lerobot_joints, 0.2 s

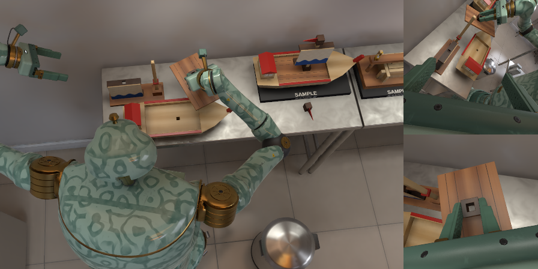R joints 70 35 -51 114 -154 99 -6, 553 -97 1025, 51 39 -77, 62 -78 2, 27. L joints 52 73 -5 110 -86 104 -40, 421 301 1190, 24 -79 -57, -78 -50 36, 110. Torso joints 293. Base. Camera -173 -206 2342, 36 3 -93, 15 -99 2
{"right_j1.pos": 69.9, "right_j2.pos": 35.2, "right_j3.pos": -50.6, "right_j4.pos": 114.0, "right_j5.pos": -153.8, "right_j6.pos": 99.2, "right_j7.pos": -5.9, "right_grip.pos": 25, "left_j1.pos": 51.8, "left_j2.pos": 73.3, "left_j3.pos": -5.4, "left_j4.pos": 109.8, "left_j5.pos": -85.8, "left_j6.pos": 103.6, "left_j7.pos": -39.6, "left_grip.pos": 100, "t1.pos": 292.6, "forward.pos": 0.0, "left.pos": 0.0, "turn_left.pos": 0.0}

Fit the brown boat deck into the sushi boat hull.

{"right_j1.pos": 75.5, "right_j2.pos": 36.0, "right_j3.pos": -58.6, "right_j4.pos": 118.4, "right_j5.pos": -159.6, "right_j6.pos": 102.2, "right_j7.pos": 9.8, "right_grip.pos": 0, "left_j1.pos": 51.7, "left_j2.pos": 73.3, "left_j3.pos": -5.4, "left_j4.pos": 109.8, "left_j5.pos": -85.9, "left_j6.pos": 103.6, "left_j7.pos": -39.7, "left_grip.pos": 100, "t1.pos": 292.9, "forward.pos": 0.0, "left.pos": 0.0, "turn_left.pos": 0.0}
